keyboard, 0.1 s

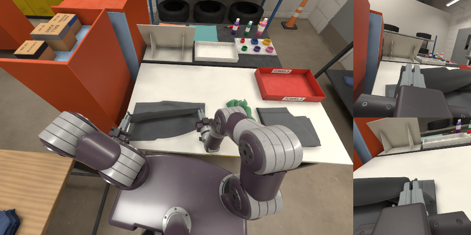R 141 713 444, -15 17 98, 99 0 15, 5. L -263 663 380, 34 -25 91, 94 1 -35, 4. Base. Head 12 60. Camera 807, 0 87 50, 100 0 0

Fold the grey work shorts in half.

R> s4 z40 L> x2
